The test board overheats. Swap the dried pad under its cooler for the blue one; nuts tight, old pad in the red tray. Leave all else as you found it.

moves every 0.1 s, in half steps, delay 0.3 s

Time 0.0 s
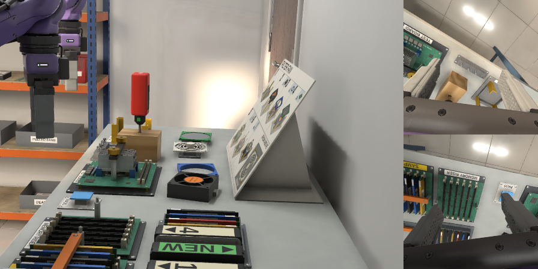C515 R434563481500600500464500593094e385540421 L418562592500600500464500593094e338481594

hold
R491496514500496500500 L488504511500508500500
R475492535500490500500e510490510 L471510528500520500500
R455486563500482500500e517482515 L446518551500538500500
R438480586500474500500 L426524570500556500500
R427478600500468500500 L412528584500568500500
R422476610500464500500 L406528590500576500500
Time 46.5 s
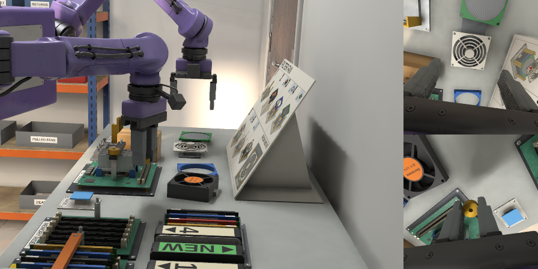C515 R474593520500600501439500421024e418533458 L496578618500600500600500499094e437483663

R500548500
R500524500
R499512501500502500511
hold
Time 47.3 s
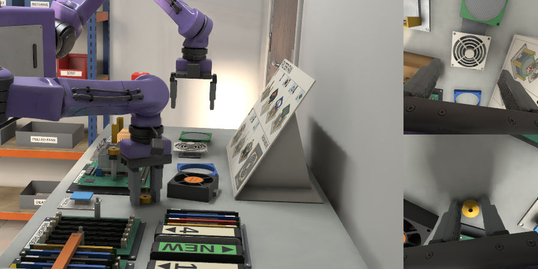C515 R475608518500600500414500449035e417543458 L496578618500600500600500499094e438483663

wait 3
R500484500
R500464500499502499500
R500434500499514499500
R497410503500532500500
R486394514500556500500
R471388530500574500507
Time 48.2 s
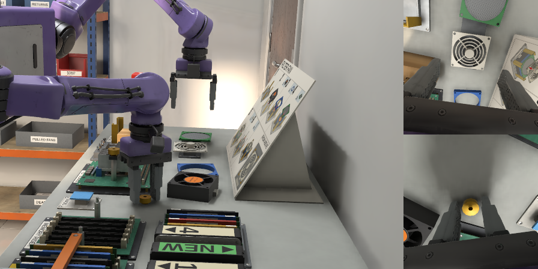C515 R475605518500600500414500450035e417541458 L496578618500600500600500499094e438483663

R448408558500586500500
R430436578500592500500
R421468589501594501500
R423490587501594501500
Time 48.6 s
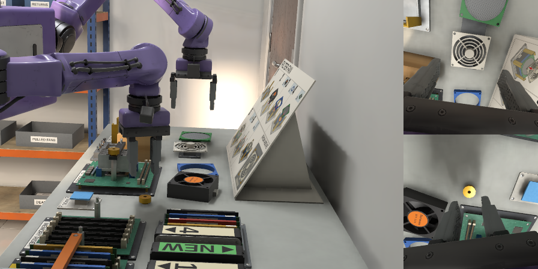C515 R473589521501600500403501478042e418535458 L496578618500600500600500499094e438483663

R433514575501582501500
R448530558501564501500
R467536535501540501500
R483534517
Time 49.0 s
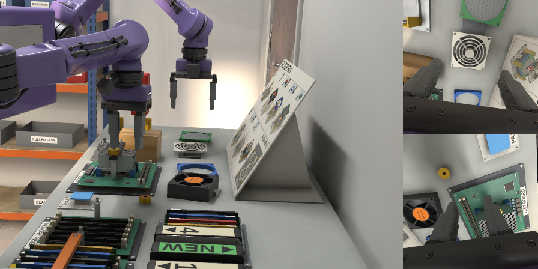C515 R461583535501600500404501529042e421538462 L496578618500600500600500499094e438483663

R494524506500508500500
R499514501500502500473
hold
hold
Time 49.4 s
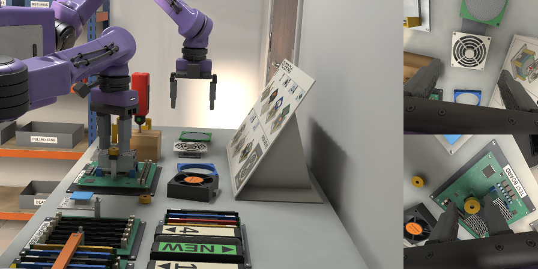C515 R455588540500600500413500550042e422543463 L496578618500600500600500499094e438483663

hold
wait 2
R500500500500454500500
R500500500500408500500
R500500500500368500500
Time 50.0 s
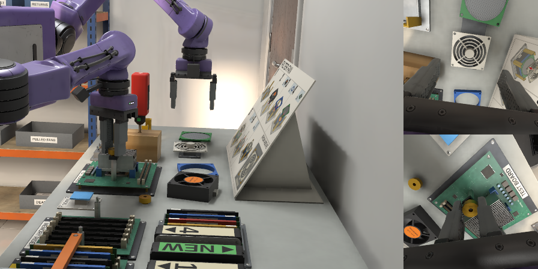C515 R455589540500600500413500550025e422543464 L496578618500600500600500499094e438483663

R500500500500354500500
R500500500500350500500
R500500500499350499500e501464499
R500500500499348499500
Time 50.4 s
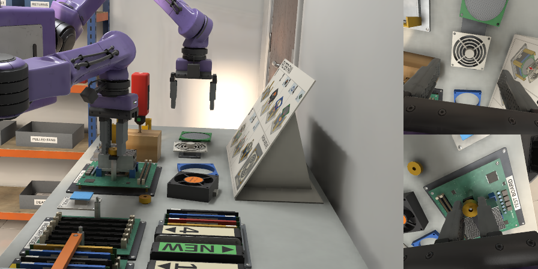C515 R455589541500600500400500505024e423539463 L496578618500600500600500499094e438483663

R500500500499348499500
R500500500500348500500
R500500500500350500500
R500500500500350500500
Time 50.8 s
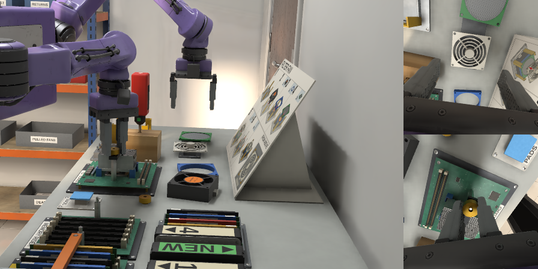C515 R455589541500600500429500429024e423533463 L496578618500600500600500499094e437483663

R500500500500350500500
R500500500500348500500e499474501
R500500500500348500500
R500500500500348500500
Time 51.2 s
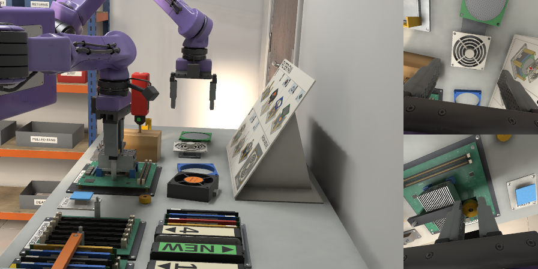C515 R455589541500600500505500400024e423527464 L496578618500600500600500499094e437483663

R500500500500348500500
R500500500500348500500
R500500500500350500500
R500500500500350500500
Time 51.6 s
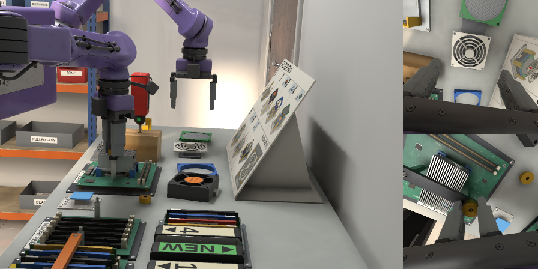C515 R455589541500600500577500437024e423522464 L496578618500600500600500499094e438483663

R500500500500350500500
R500500500500348500500e497484503
R500500500500348500500
R500500500500348500500
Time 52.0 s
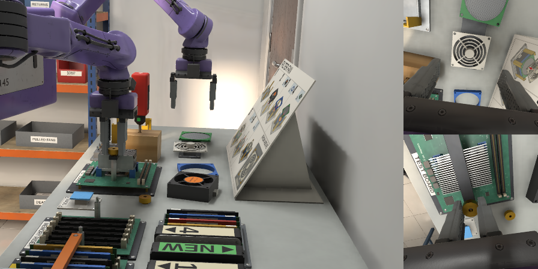C515 R455589541500600500599500515024e422518465 L496578618500600500600500499094e438483663

R499500499500348500500
R499500499500348500500
R499500499500356500500
R499500499500396500500
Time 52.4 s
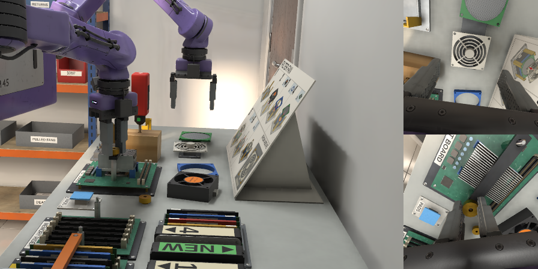C515 R455589541500600500555500583024e422515466 L496578618500600500600500499094e437483663

R499500499500440500500
hold
hold
hold
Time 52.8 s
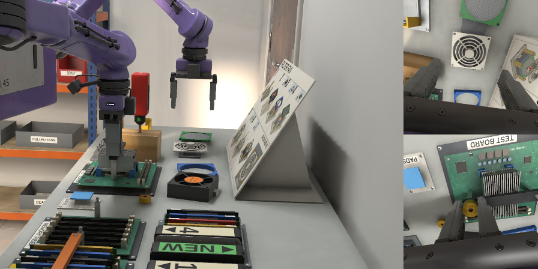C515 R455589541500600500486500599024e421512467 L496578618500600500600500499094e437483663

hold
R499500499500526500511
R499500499500554500500
R500500500500592500500
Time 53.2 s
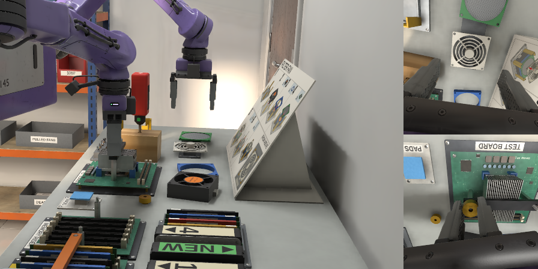C515 R455589541500600500480500598024e421512467 L496578618500600500600500499094e437483663

R500500500500620500500
R501500501500640500500e504526493
R500500500500648500500
R500500500500650500500
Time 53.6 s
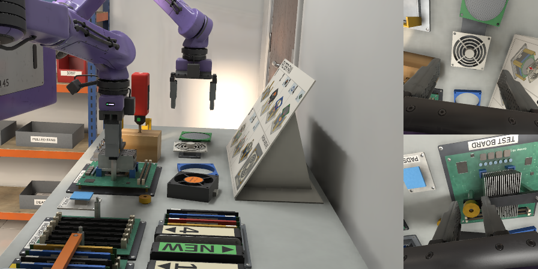C515 R455589540500600500511500599035e422513466 L496578618500600500600500499094e437483663

R500500500500652500500
R500500500500652500500
R500500500500652500500
R500500500500650500500
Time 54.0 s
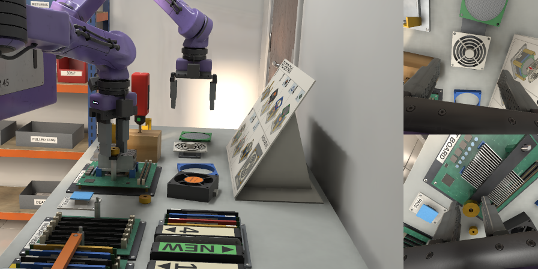C515 R455589540500600500580500561035e422517465 L496578618500600500600500499094e437483663

R500500500500650500500
R500500500500650500500
R500500500500652500500e500530492
R500500500500652500500
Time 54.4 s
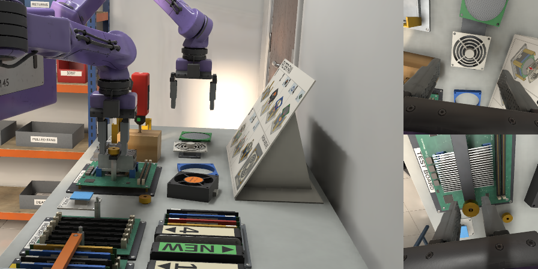C515 R455589541500600500598500482035e422521465 L496578618500600500600500499094e437483663

R500500500500652500500
R500500500499650499500
R500500500499650499500
R499500501500650500500e501534499
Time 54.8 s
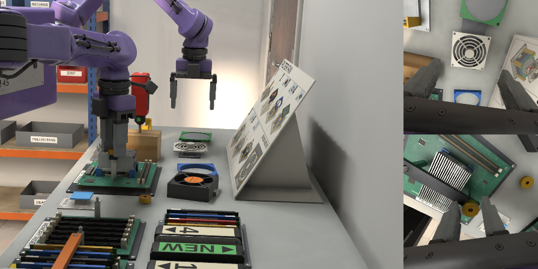C515 R455589540500600500552500415035e422525464 L496578618500600500600500499094e437483663

R500500500500652500500
R500500500500652500500
R500500500500652500500
R500500500500652500500
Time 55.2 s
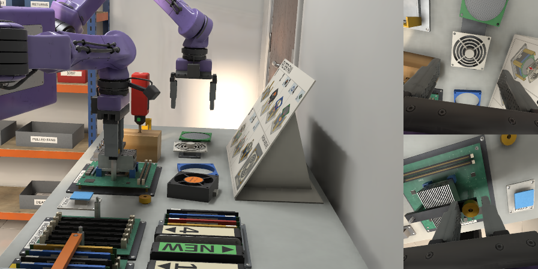C515 R455589541500600500472500404035e423530463 L496578618500600500600500499094e437484663

R500500500500650500500e499544499
R500500500500650500500
R500500500500644500500
R500500500500606500500
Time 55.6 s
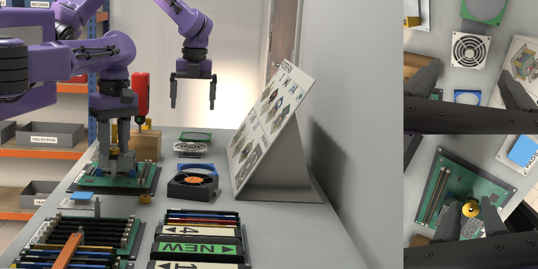C515 R455589541500600500410500457035e423536463 L496578618500600500600500499094e437484663

R499500501500556500480
R499500501500498500500
R500500500500454500500
R500500500500412500500
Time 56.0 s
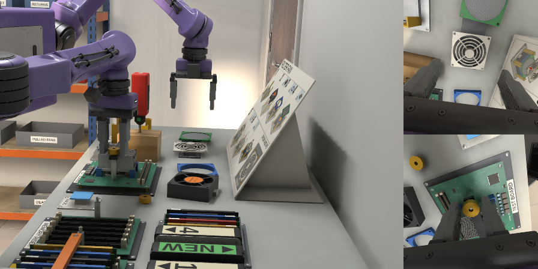C515 R455589541500600500404500527035e423541463 L496578618500600500600500499094e437484663

R500500500500380500500
R500500500500360500500
R500500500500352500500
R500500500500350500500
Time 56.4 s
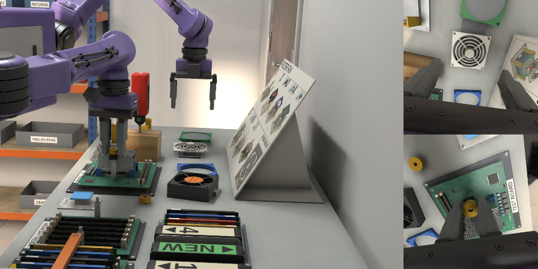C515 R455589541500600500400500503024e423538463 L496578618500600500600500499094e437484663

R500500500500350500500
R500500500500348500500
R500500500500348500500
R500500500500348500500
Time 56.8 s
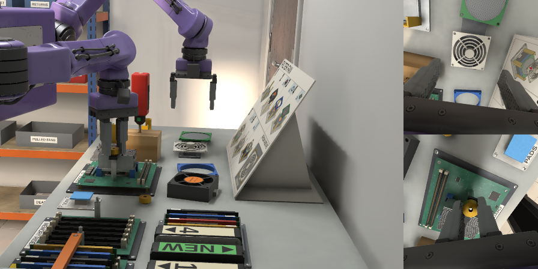C515 R455589541500600500429500429024e423532463 L496578618500600500600500499094e437484663

R500500500500350500500e500474503
R500500500500350500500
R500500500500350500500
R500500500500348500500
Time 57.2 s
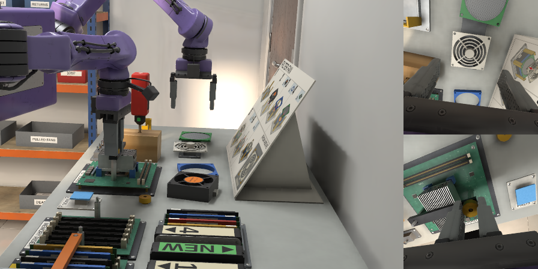C515 R455589541500600500505500400024e423526464 L496578618500600500600500499094e437484663

R500500500501348499500
R500500500501348499500
R500500500501348499500
R500500500500348500500
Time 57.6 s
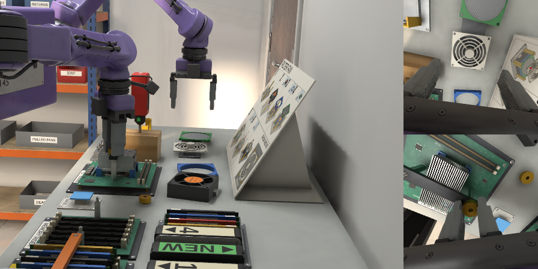C515 R455589541500600500577500437024e423522464 L496578618500600500600500499094e438483663

R500500500500348500500e498482504
R500500500500350500500
R500500500500350500500
R500500500500350500500
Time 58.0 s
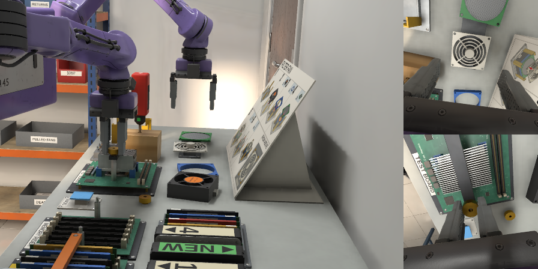C515 R455589541500600500599500515024e422517465 L496578618500600500600500499094e438483663

R500500500500348500500
R500500500500348500500
R500500500500356500500
R500500500500396500500
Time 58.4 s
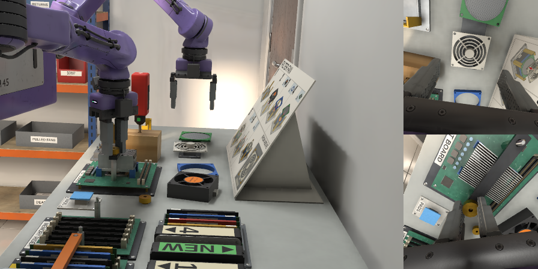C515 R455589541500600500555500583024e422514466 L496578618500600500600500499094e437483663

R500500500500440500500
hold
hold
hold
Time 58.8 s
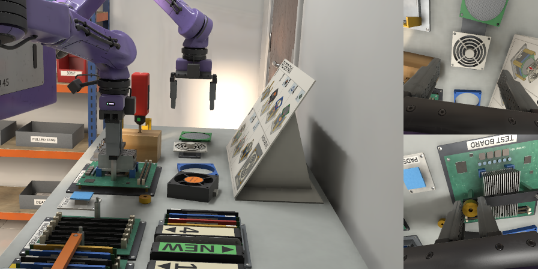C515 R455589541500600500487500599024e422512467 L496578618500600500600500499094e437483663

hold
R500500500500524500511
R500500500500552500500
R500500500500592500500
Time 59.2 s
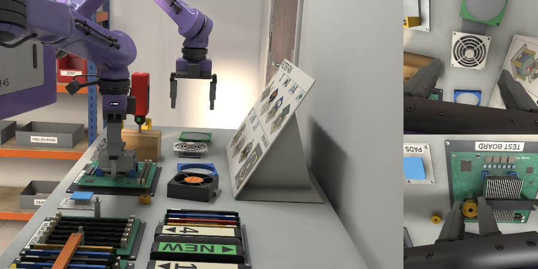C515 R455589541500600500481500598024e422512467 L496578618500600500600500499094e437483663

R500500500500620500500e502518493
R499500499500640500500
R500500500500648500500
R500500500500650500500
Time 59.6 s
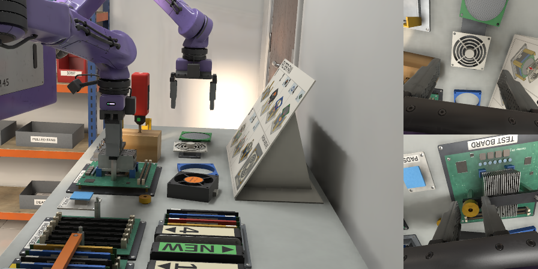C515 R455589541500600500511500599035e422513467 L496578618500600500600500499094e437483663

R500500500500650500500
R500500500500650500500e502526493
R500500500500652500500
R500500500500652500500
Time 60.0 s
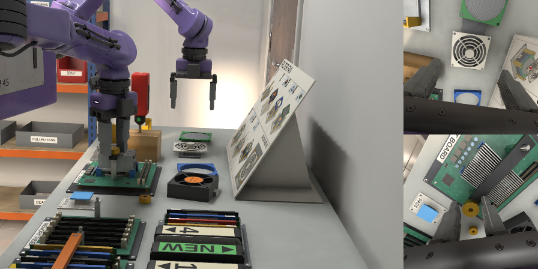C515 R455589541500600500580500561035e422516466 L496578618500600500600500499094e437483663

R500500500499652499500
R499500499500652500500
R500500500500650500500e502532493
R500500500500650500500
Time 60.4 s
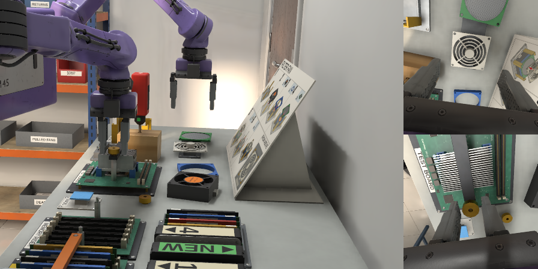C515 R455589541500600500598500481035e422520465 L496578618500600500600500499094e437483663

R500500500500650500500
R500500500500652500500
R499500501500652500500
R499500501500652500500
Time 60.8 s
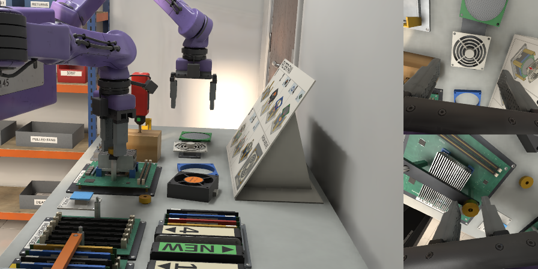C515 R455589540500600500552500415035e422525464 L496578618500600500600500499094e437483663

R500500500499650501500
R500500500499650501500
R499500499499652501500e503538500
R500500500500652500500
